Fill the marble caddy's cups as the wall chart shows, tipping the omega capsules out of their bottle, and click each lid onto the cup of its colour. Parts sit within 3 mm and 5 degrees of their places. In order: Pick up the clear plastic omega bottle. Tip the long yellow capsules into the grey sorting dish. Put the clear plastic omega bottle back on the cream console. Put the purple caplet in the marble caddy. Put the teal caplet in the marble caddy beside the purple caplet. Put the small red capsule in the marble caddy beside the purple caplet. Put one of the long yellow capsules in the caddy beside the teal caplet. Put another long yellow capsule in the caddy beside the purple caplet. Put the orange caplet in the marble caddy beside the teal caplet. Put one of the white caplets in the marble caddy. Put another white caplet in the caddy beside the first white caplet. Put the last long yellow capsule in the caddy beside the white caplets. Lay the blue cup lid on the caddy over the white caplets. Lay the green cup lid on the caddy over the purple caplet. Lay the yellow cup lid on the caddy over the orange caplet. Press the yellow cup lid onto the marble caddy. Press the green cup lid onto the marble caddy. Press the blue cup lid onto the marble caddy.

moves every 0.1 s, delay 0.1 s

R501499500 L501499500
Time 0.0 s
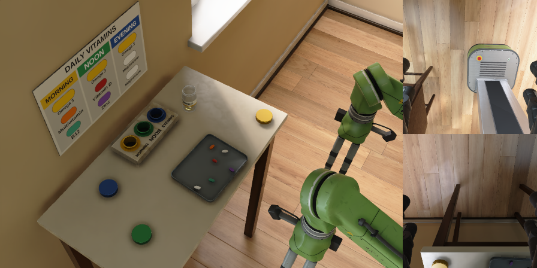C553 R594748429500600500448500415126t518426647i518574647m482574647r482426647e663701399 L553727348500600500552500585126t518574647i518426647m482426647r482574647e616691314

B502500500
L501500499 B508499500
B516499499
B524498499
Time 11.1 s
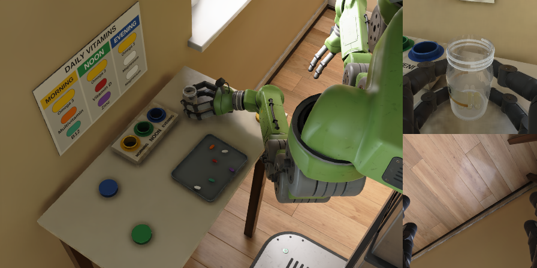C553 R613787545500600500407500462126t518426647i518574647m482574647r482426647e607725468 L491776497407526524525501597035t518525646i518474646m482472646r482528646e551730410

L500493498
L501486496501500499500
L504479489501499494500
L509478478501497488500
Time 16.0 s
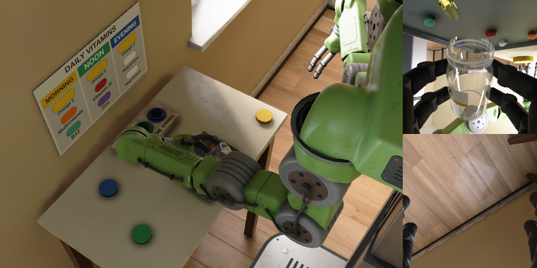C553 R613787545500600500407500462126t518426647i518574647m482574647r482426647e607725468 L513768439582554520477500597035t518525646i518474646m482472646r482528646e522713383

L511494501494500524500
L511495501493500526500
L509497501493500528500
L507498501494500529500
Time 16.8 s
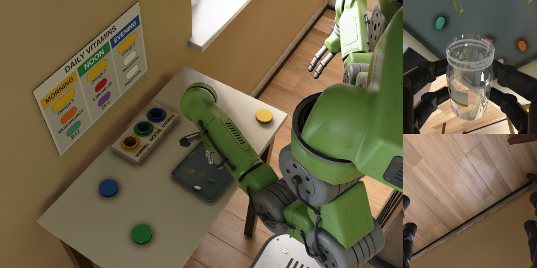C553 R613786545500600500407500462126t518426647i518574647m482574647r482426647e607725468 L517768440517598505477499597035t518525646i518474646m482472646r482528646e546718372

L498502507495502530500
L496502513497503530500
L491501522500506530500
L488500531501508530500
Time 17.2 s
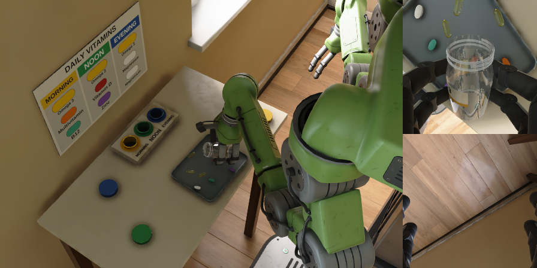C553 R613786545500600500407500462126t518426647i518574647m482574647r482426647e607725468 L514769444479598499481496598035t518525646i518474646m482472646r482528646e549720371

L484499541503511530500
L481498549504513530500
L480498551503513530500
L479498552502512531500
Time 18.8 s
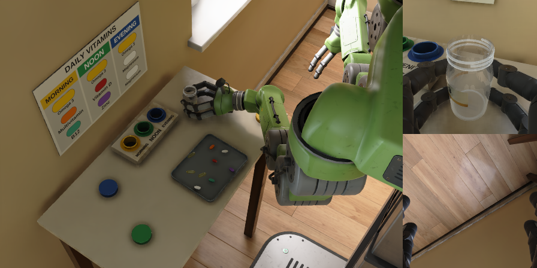C553 R613787545500600500407500462126t518426647i518574647m482574647r482426647e607725468 L491776497406526524525500597035t518525646i518474646m482472646r482528646e551724413

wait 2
Lt500494498i500510498m500513497r500487497
Lt500507503i500496503m500499502r500501502
Lt500528505i500480505m500477505r500523505
Lt500540502i500459501m500460501r500541501
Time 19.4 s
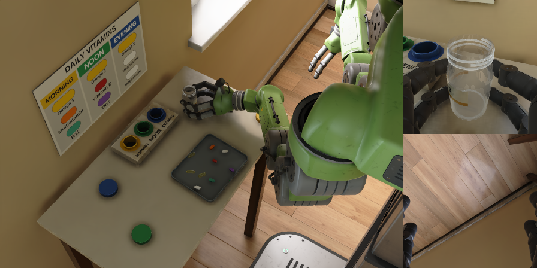C553 R613787545500600500407500462126t518426647i518574647m482574647r482426647e607725468 L491776497406526524525500597049t518534650i518469649m482467649r482533649e551724412

Lt500539497i500458497m500463498
Li500471496m500475496r500525496
Lt500511497i500486497m500487497r500512497
Lt500502500
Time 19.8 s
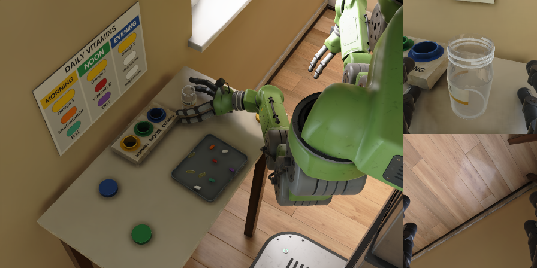C553 R613787545500600500407500462126t518426647i518574647m482574647r482426647e607725468 L491776497406526524525500597126t518573647i518427647m482428647r482571648e551724412

Lt500501500r500503499
Lt500501500
L502499498t500495499i500503500m500503500r500498499
L508495497t500489500i500509500m500509500r500492500
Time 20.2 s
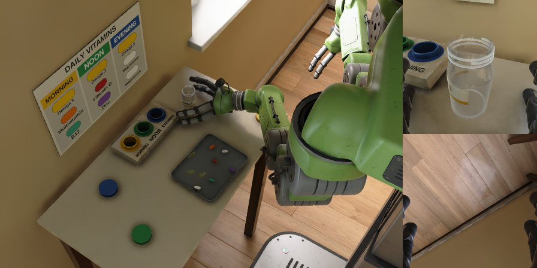C553 R613787545500600500407500462126t518426647i518574647m482574647r482426647e607725468 L491776497406526524525500597126t518574647i518426647m482426647r482574647e551724412

L516489495t500489500i500511500m500512500r500489500
L525481492t500491500i500511500m500511500r500489500
L531475489502499499500t500494499i500511499m500511499r500490499
L527473484510497493500t500495499i500511499m500511499r500490499
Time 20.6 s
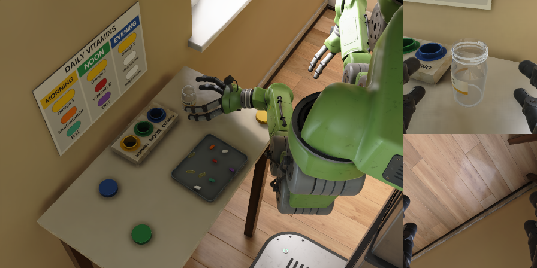C553 R613787545500600500407500462126t518426647i518574647m482574647r482426647e607725468 L499770495407526524525500597106t518560647i518439647m482439647r482561647e553725408

L518476479519493485500t500495500i500511500m500511500r500489500
L511484474526489479500t500494500i500512499m500512499r500488500
L508492472530486476500t500493500i500513495m500513494r500487496
L507497471531483475500t500492500i500512491m500512491r500488492
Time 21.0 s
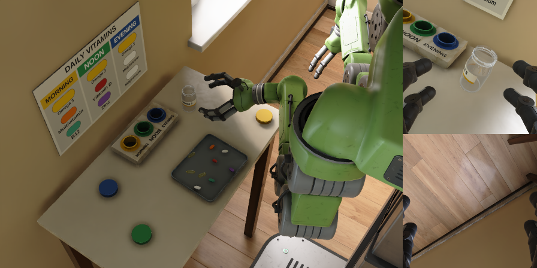C553 R613786545500600500407500462126t518426647i518574647m482574647r482426647e607725468 L507762485413543524507462592081t518552646i518456645m482456645r482545646e555728393

L506499471531481474500t500492500i500513486m500513486r500488486
L506501472529479474500t500491496i500511488m500511489r500489487
L506502473527478475500t500491493i500511493m500511493r500490492
L506502473525476476500t500491490i500510498m500510498r500490497
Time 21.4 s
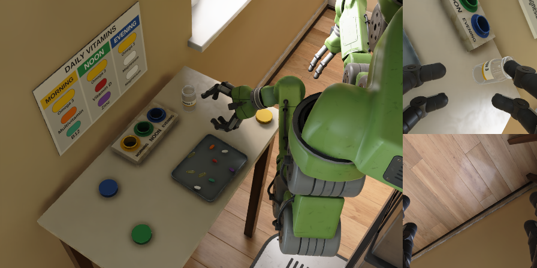C553 R613787545500600500407500462126t518426647i518574647m482574647r482426647e607725468 L510763473426563524464433565054t518541643i518471631m482471631r482530631e553731382

L505501474522476477500t500488487i500511499m500511499r500490499
L505501475520476478500t500489491i500505500m500505500
L505502475519475479500t500492495i500505500m500505500r500495500
L505502476517475480500t500494499i500503500m500503500r500495500
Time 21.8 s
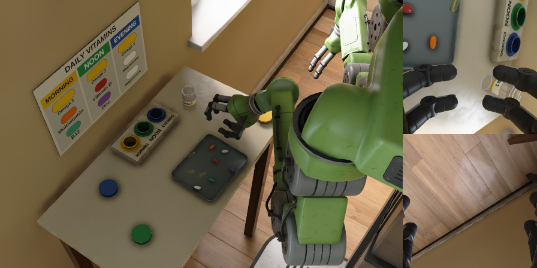C553 R613787545500600500407500462126t518426647i518574647m482574647r482426647e607725468 L513764463441577522427437524032t518528631i518480631m482480631r482521631e552732373

L505501477515475480500t500495500i500503500
L505501478513475481500t500493500r500498500
L504502478511476482500t500494500
L504503479509476483500t500497500
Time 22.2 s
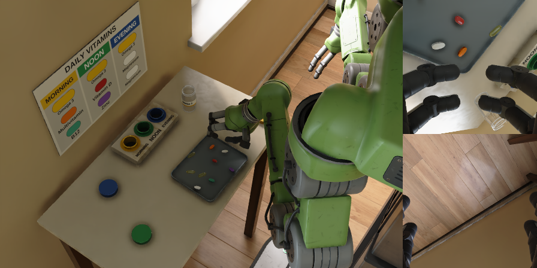C553 R613787545500600500407500462126t518426647i518574647m482574647r482426647e607725468 L515766454456587520410459483022t518520631i518482631m482482631r482517631e551733368

L504503480508477483500t500499498i500504498m500504498r500496498
L504504482507477484500t500498500i500501500m500501500r500499500
L504504483506478485500t500498499i500502499m500502499r500498499
L503507485505481488500t500498501i500498501m500498501r500502501
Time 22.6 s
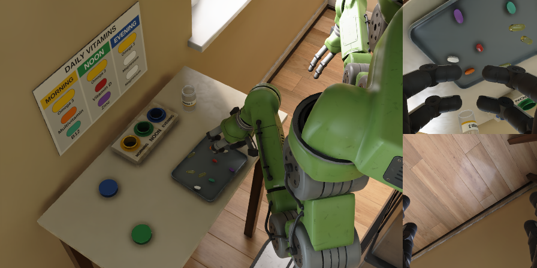C553 R613787545500600500407500462126t518426647i518574647m482574647r482426647e607725468 L517767447471594518415483450018t518518630i518484630m482484630r482516630e552733364

L502510486504484490500
L502511488503486491500
L502510489502488492500
L502509492501491494500
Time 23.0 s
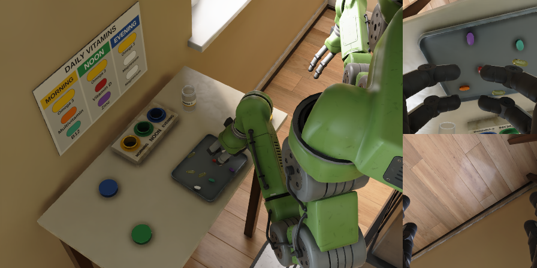C553 R613786545500600500407500462126t518426647i518574647m482574647r482426647e607725468 L518772442480596518426497433018t518517631i518483631m482483631r482517631e552735361

L501508494500494496500
L500506497
L500506498
L501505498500500500500
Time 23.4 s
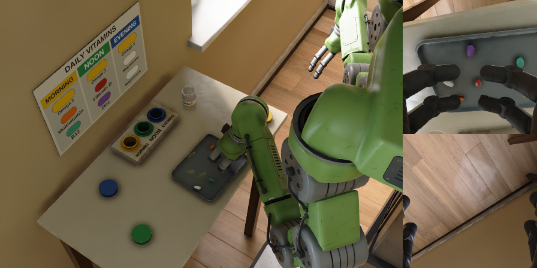C553 R613787545500600500407500462126t518426647i518574647m482574647r482426647e607725468 L519775441482597517430499429018t518517631i518483631m482483631r482517631e553736360

L501505498501499500500
L500504499
L500503499
L500502498
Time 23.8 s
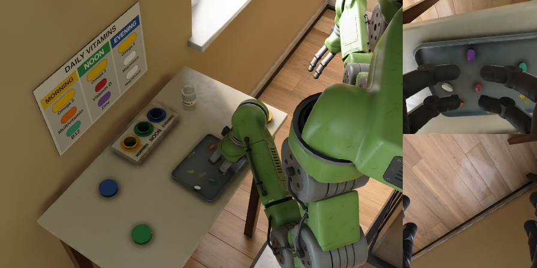C553 R613786545500600500407500462126t518426647i518574647m482574647r482426647e607725468 L519777441482597517430500428018t518517631i518483631m482483631r482517631e553736359

L500501498500500499500
hold
hold
hold
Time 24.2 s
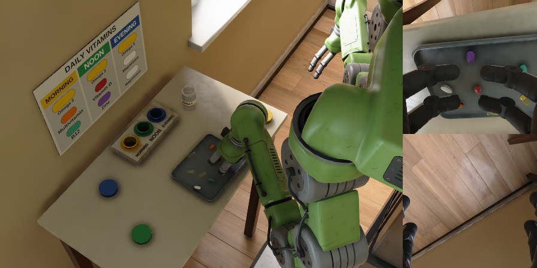C553 R613787545500600500407500462126t518426647i518574647m482574647r482426647e607725468 L519777440483597517430500428018t518517631i518483631m482483631r482517631e553736359

L500501499500499501500
L500503498500497501500
L501505498500495500500
L501505498500495500500
L500505498500495500500
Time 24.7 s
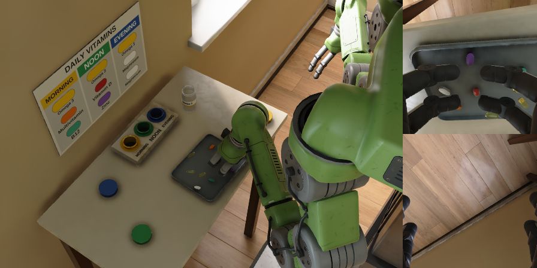C553 R613786545500600500407500462126t518426647i518574647m482574647r482426647e607725468 L519779440482597516434500425018t518517631i518483631m482483631r482517631e553737359

L500505498500496500500
L500506498
L500506499
L500506499
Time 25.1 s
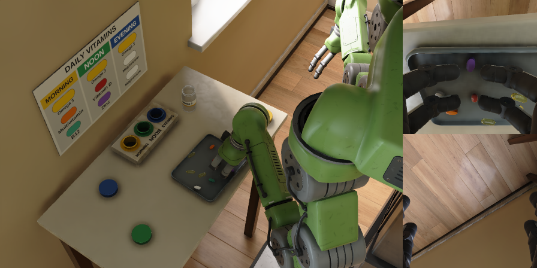C553 R613787545500600500407500462126t518426647i518574647m482574647r482426647e607725468 L519781440481597515437500422018t518517631i518483631m482483631r482517631e553737359

L501506498
L501505498
L500505499
L500500499
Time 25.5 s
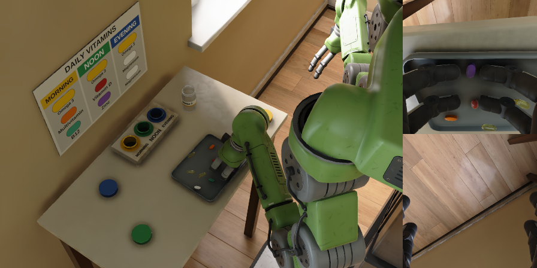C553 R613786545500600500407500462126t518426647i518574647m482574647r482426647e607725468 L519783440481597515437500422018t518517630i518483630m482483631r482517631e553738358

Lt500501501
hold
hold
hold
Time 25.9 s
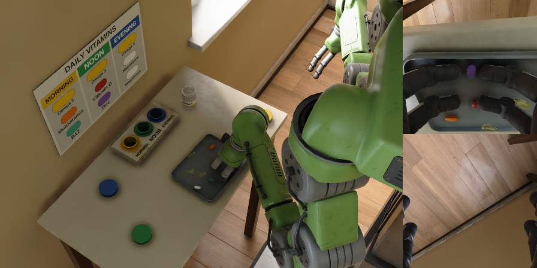C553 R613786545500600500407500462126t518426647i518574647m482574647r482426647e607725468 L519783440481597515437500422018t518517630i518483630m482483631r482517631e553737358

hold
Lt500499500i500501500m500502500r500498500
Lt500495500i500505500m500505500r500495500
hold
Lm500505500r500495500
Lt500497500i500504500m500505500r500495500
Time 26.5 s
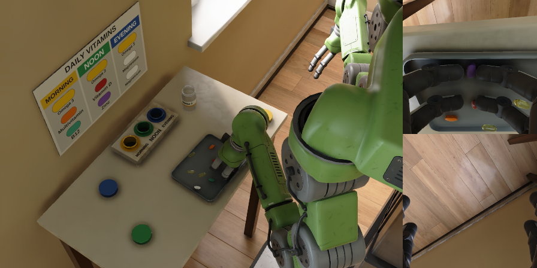C553 R613787545500600500407500462126t518426647i518574647m482574647r482426647e607725468 L519783440481597515437500422009t518512630i518487630m482487631r482513631e553738358

Li500504500m500505500r500495500
Lt500497500i500504500m500505500r500495500
Lt500502500i500500501m500505500r500495500
Lt500500499i500501499m500501499r500499499
